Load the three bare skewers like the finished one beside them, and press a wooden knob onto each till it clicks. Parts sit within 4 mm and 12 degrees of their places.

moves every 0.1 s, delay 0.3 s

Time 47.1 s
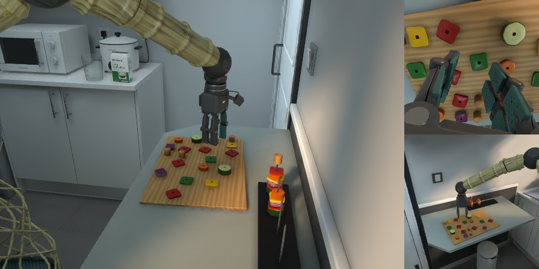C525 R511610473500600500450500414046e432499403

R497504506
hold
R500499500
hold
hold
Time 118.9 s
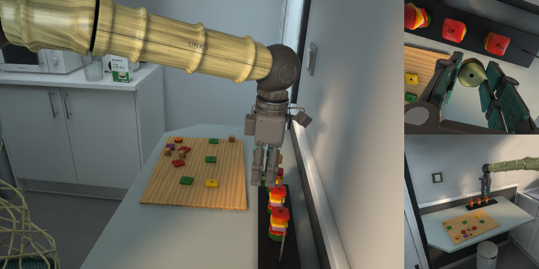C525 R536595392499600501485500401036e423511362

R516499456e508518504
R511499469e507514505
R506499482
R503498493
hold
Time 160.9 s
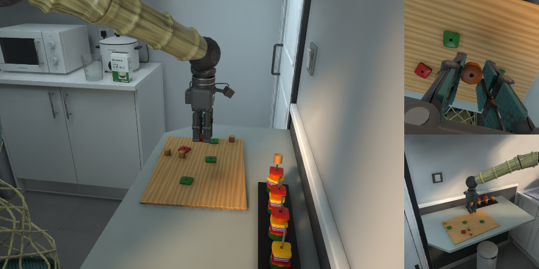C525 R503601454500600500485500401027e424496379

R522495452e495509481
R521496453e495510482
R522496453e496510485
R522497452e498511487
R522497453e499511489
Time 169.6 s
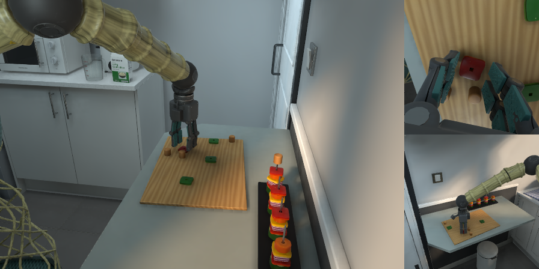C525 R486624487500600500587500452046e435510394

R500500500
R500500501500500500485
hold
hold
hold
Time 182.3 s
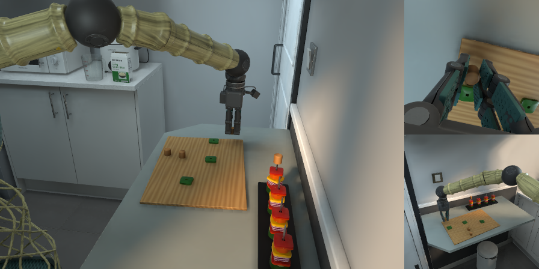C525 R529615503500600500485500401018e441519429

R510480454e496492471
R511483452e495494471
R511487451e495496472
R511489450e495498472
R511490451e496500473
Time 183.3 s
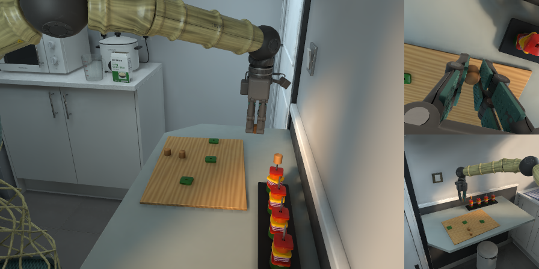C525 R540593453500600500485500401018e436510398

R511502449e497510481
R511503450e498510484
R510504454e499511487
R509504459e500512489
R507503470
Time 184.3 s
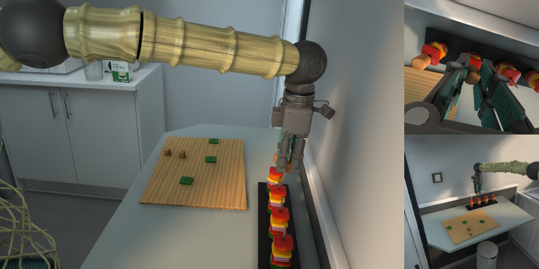C525 R551595405499600500485500401018e435520381

R500499501
R498499501
R495500502
R492500502
R491500502
R492501502
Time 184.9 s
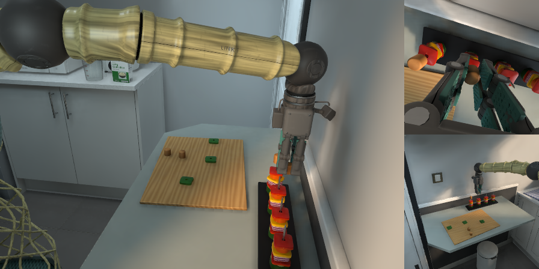C525 R551595404500600500485500401018e435520381

R495502502
R498505501
R499507500
R499507500
R499505501
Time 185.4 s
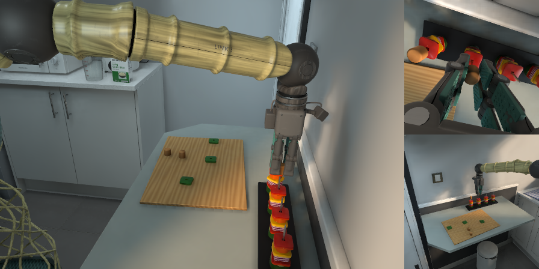C525 R548596405500600500485500401018e433518377

R500503501
hold
hold
hold
hold
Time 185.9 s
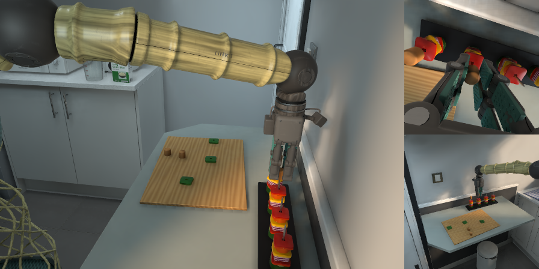C525 R548600405500600500485500401018e433519377

R499499501
hold
R499499501
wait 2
R499504501
R499508501
R499509501
R499508501
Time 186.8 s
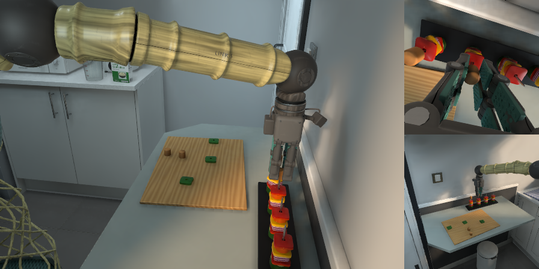C525 R547600405500600500485500401018e433519377

hold
hold
R499504501
R499500501
R499498501
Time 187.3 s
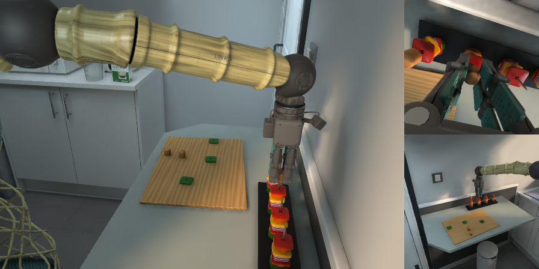C525 R548602405500600500485500401018e433519377

R499496501
hold
hold
R499497501
R499498501501500499517
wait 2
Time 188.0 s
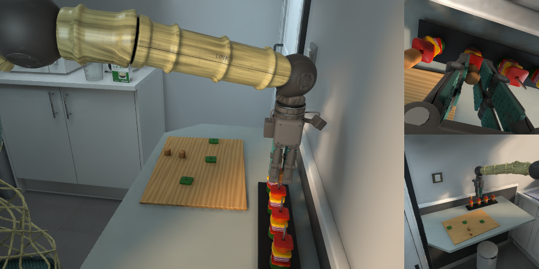C525 R548602405500600499485499401018e433519378

R499500501
hold
hold
hold
R500492501
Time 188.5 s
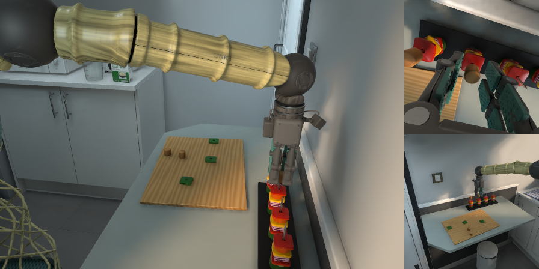C525 R547601405500600500485500401035e433519377

R499484501500500500497e499496499
R495475505e496490497
R490472511e493483497
R481476522499499500500e491479495
R472487532
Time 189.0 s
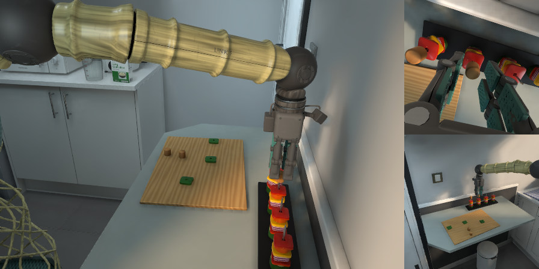C525 R547597406500600501485501401032e432518377

R467498537
R465506539
R465511540e494489497
R465515541e495492498
R465518540e498493502
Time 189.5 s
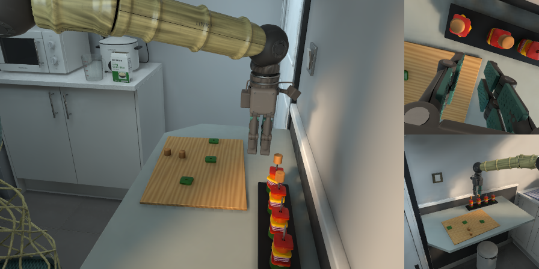C525 R534590420501600500486500401032e427507373

R465518539e499493505
R466519539e500494507
R466520538e502495510
R467521538e503496512
R467522538e505497514
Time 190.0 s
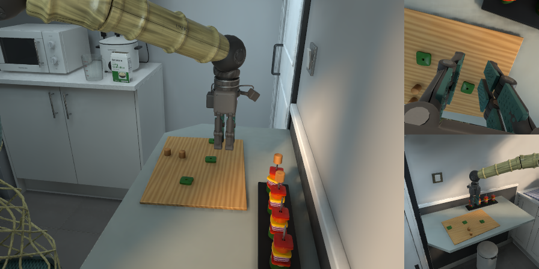C525 R515599442501600500486500401032e424501374

R467522538e506497517
R467522537e506498519
R468521536e506499520
R472518532e506499519
R480513523e505500515
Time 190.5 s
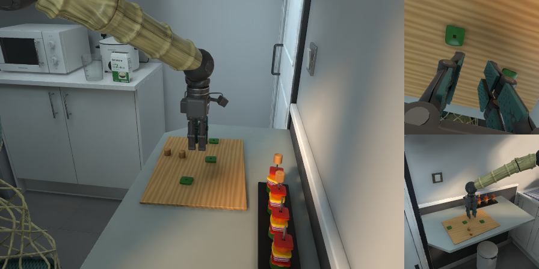C525 R497611463501600500486500401032e426498381

R487508514
R494503506
hold
R500500500500501501500
hold
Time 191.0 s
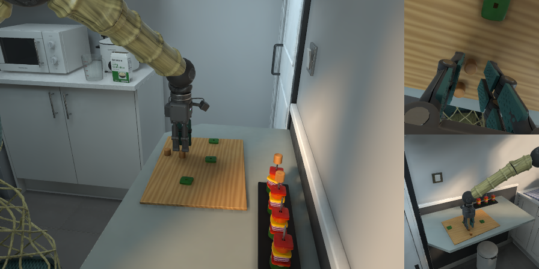C525 R485619475501600500486500401032e428497390

R500500501500500500500
hold
R500503500
R500507500
R500512500
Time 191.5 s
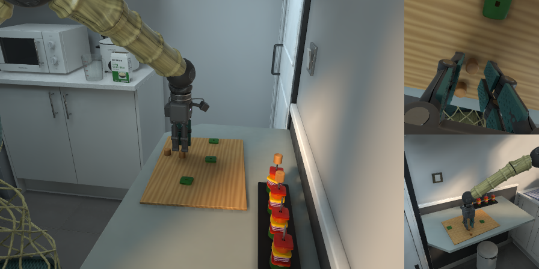C525 R485619476500600500485500401032e428497391

R500514500
R499513500
R499509500e503506499
hold
hold
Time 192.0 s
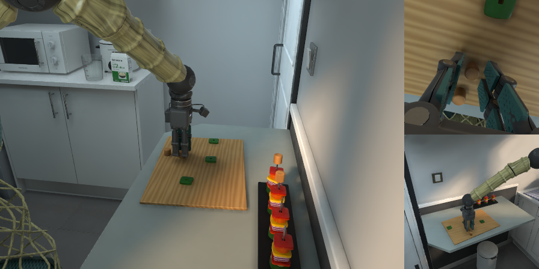C525 R485624475500600500485500401032e430499392

hold
R500500501500500500478
hold
R500500500
hold
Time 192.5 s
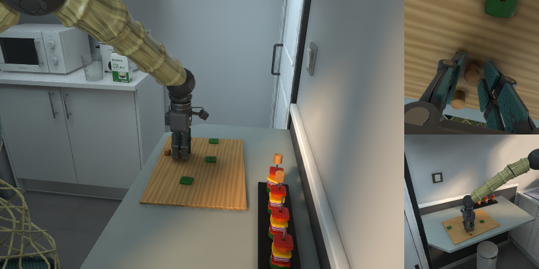C525 R485626475500600500485500401032e431501392

hold
R500499500500500500492
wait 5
R500501501
hold
hold
R500493500
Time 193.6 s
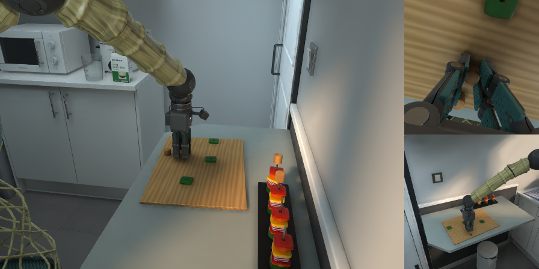C525 R485626475500600500485500401018e431501392

R500484499
R502471496
R506463490e489487485
R514462478e488492477
R522466468e488495475
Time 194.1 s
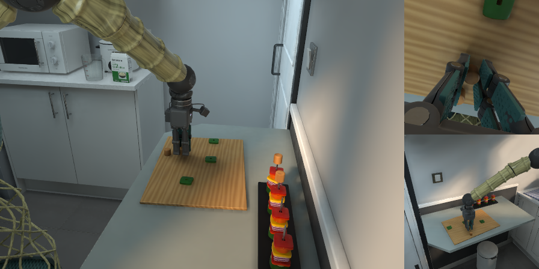C525 R485621475500600500485500401018e430499391

R527474461e490500475
R529478458e492503476
R529483457e494505479
R530486457e495506481
R530489457e496508483
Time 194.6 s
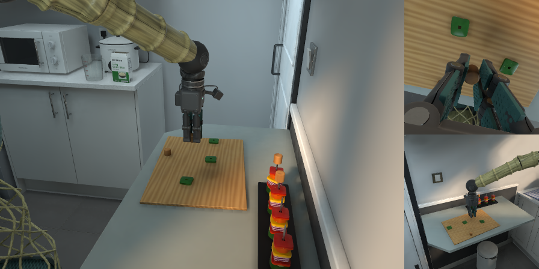C525 R496603459500600501485500401018e423495380

R530491456e497509485
R531492455e499510488
R531493455e500511489
R531495455e501512491
R530497456e503513494
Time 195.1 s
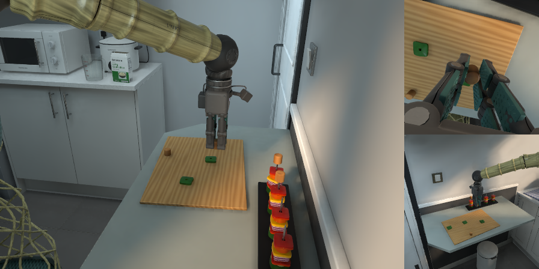C525 R511597437499600500485500401018e421499369

R530498456e504514496
R531498456e506515499
R531499454e508517502
R531500455e510518505
R529501458e511519507
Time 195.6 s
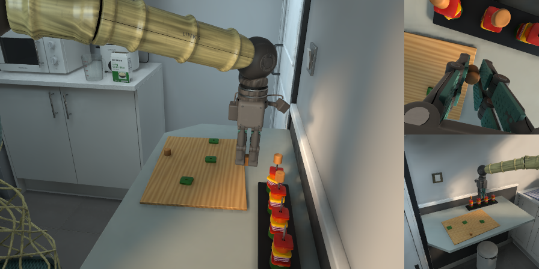C525 R528594412499600500485500401018e422507365

R527502462
R520501473
R512500485
R505499494
R500500500500500499500
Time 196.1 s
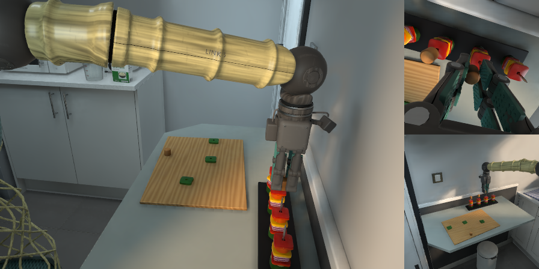C525 R546595386499600500485500401018e428517368

R499499501
hold
hold
hold
R500499502
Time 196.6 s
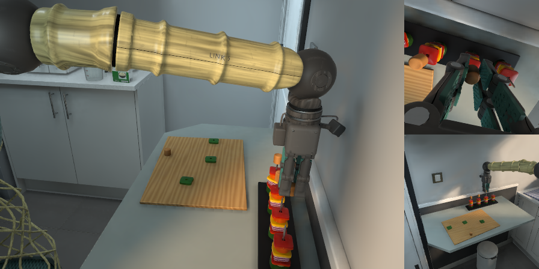C525 R548595384500600500485500401018e430520369

hold
hold
hold
R496500501
R493500502
R491500502
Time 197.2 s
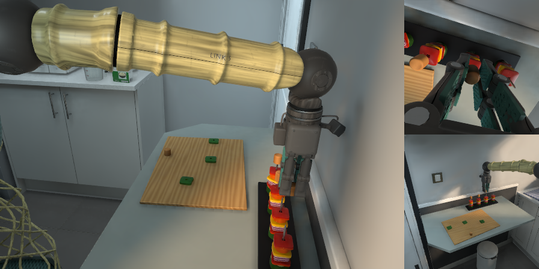C525 R548595384500600500485500401018e430520370

R491500502
R493502501
R496504501
R499506500
R500507500
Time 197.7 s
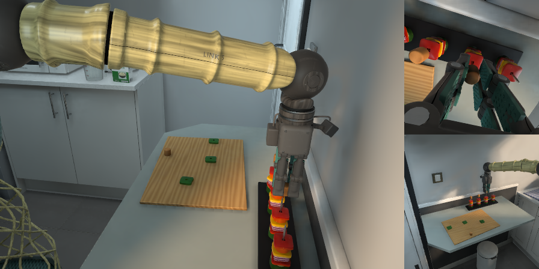C525 R545596384500600500485500401018e428517366

R499506501
R499504501
hold
R500500501
hold
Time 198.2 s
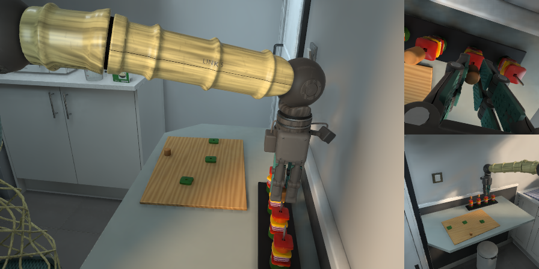C525 R544599384500600500485500401018e428518365

hold
hold
hold
R499499500
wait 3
R499503501
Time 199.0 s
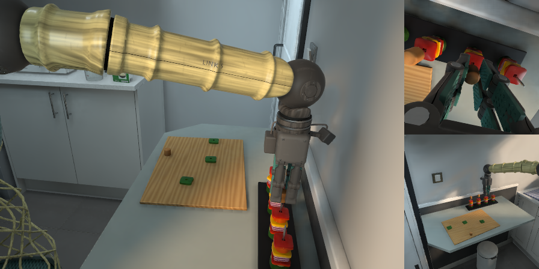C525 R544600384500600500485500401018e428518365

R499507501
R500509500
R499508500
R499508501
Re500506497
hold
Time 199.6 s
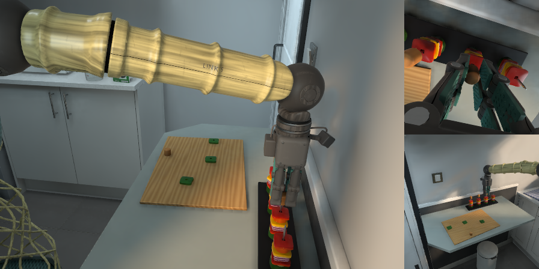C525 R544601384500600500485500401018e428519366

hold
R499504500
R499501500
R499499501
R499497501
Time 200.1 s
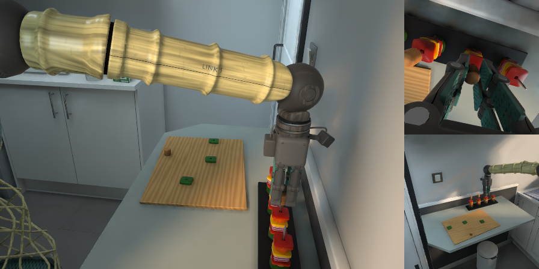C525 R544601384501600500485500401018e428520365

R499496501
hold
hold
R499498501
R499499501500500500518
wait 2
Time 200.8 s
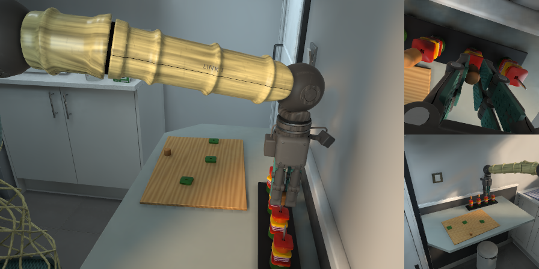C525 R544601384500600500485500401018e428519365

hold
hold
hold
hold
R499492500
R499483501500500500496
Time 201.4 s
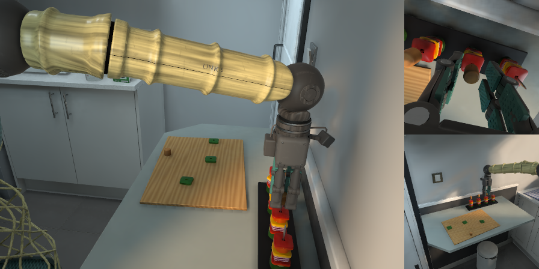C525 R544601384500600500485500401036e428520365

R496472506
R491467512
R482470523e488479493
R474478534e486479491
R469489541e486479492
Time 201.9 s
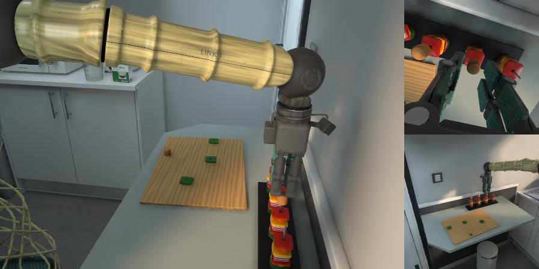C525 R543593386500600500485500401032e427516365

R468498543e488482494
R467505544e491486496
R467509545e493488499
R468511544e496490501
R467514544e498492503
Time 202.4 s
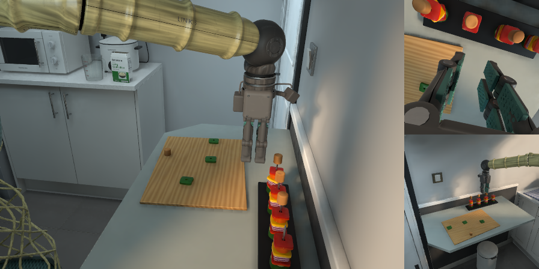C525 R528586405501600500485500401032e419504361

R468515543e499493505
R468517543e501494508
R468518543e503494511
R468518542e504494513
R468519542500500501500e506495516
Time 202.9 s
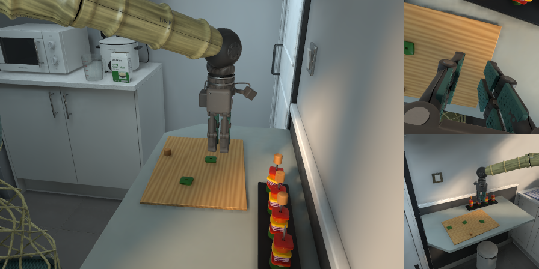C525 R512592426501600500485500401032e417499362

R469519542e508496518
R469520542e508496520
R470521541e509497522
R469521541e509498524
R470521541e510498526
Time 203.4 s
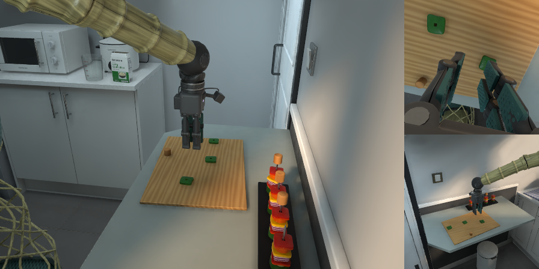C525 R493604452500600500485500401032e419495370

R472520538e510499526
R474518534e509500525
R480514525e507501520
R488508516e504501512
R495503508
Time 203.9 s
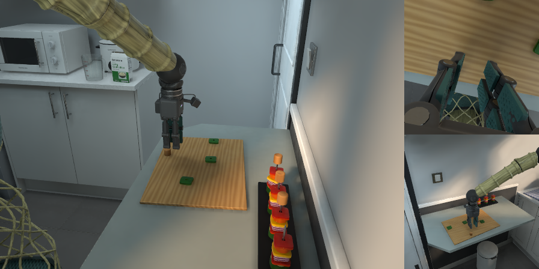C525 R477615473500600500485500401032e425493385

hold
hold
hold
hold
hold
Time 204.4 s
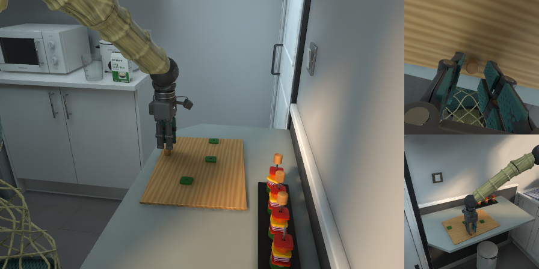C525 R472619479500600500485500401032e427493391

R500500500
R500500499
hold
R500500500
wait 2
R500503501
R499508501
R499512500
R499514500
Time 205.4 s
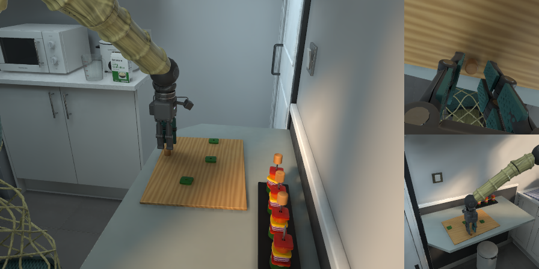C525 R473619479500600500485500401032e427494391

R500512500
R500509500
R500504500
hold
R499500501500500500478
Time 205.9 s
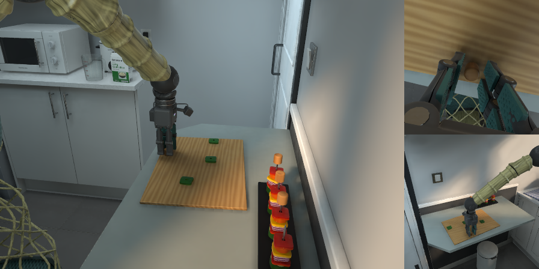C525 R472625479500600500485500401032e428496393

hold
hold
R500499500
Re501503498
hold
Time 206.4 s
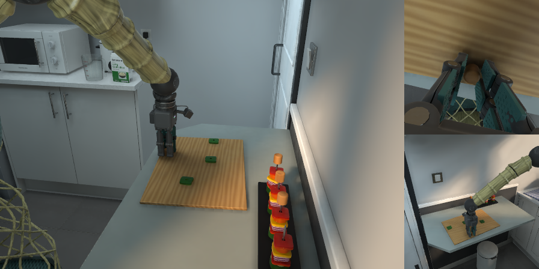C525 R472626479500600500485500401018e429496393

hold
hold
R500493500
R500484499
R503472495e491489489
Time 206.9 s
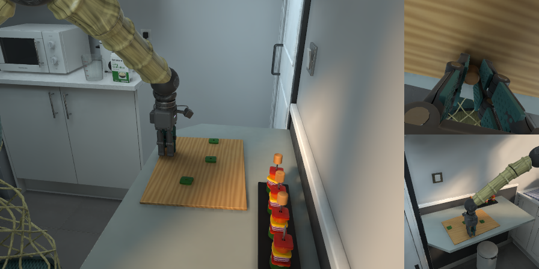C525 R472626479500600500485500401018e429497393

R507465489e488488482
R514464477e486491475
R521469466e486495470
R525475459e487500468
R527480456e488503470
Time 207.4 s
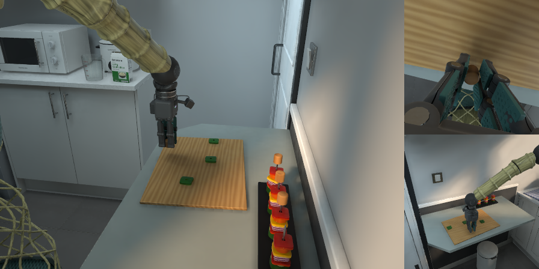C525 R474615476500600500485500401018e425492388

R527485456e490505472
R529486455e491506474
R529489454e492507477
R529491453e492508479
R528492453e494509481
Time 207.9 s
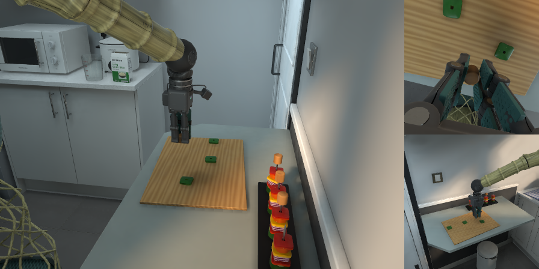C525 R488602455500600501485501401018e418493371

R528492455e495510483
R528494455e497511486
R529495454e498511488
R529495454e499511490
R528496454e500511492
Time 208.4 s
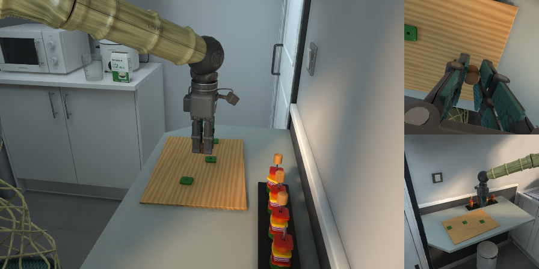C525 R504597429499600501485500401018e415498359

R529498453e502513494
R529498454e504513497
R530499454e505514499
R529499454e507515501
R529500454
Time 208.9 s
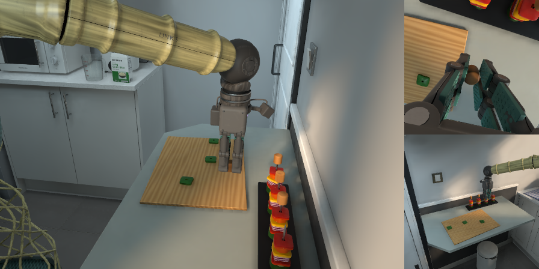C525 R520595403499600501485500401018e415505354

R528501455
R527501457
R525501461
R519501471
R511501483
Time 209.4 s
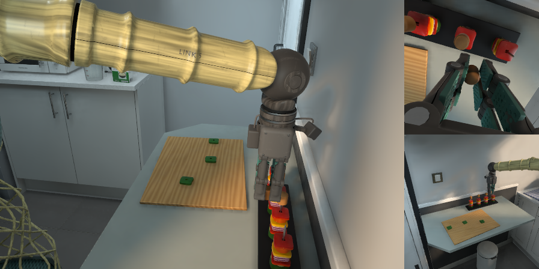C525 R536594377499600501485500401018e420514356

R505499494
R501499500500499499500e499503498
Re498503496
hold
hold
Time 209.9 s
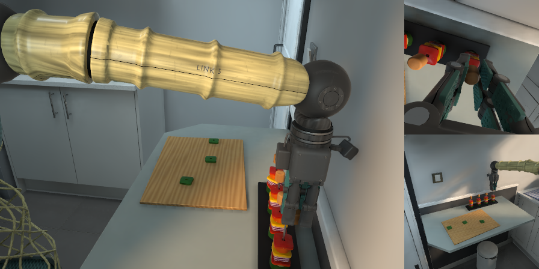C525 R545595362499600500485500401018e426521361

hold
hold
R499498502
R499498502
hold
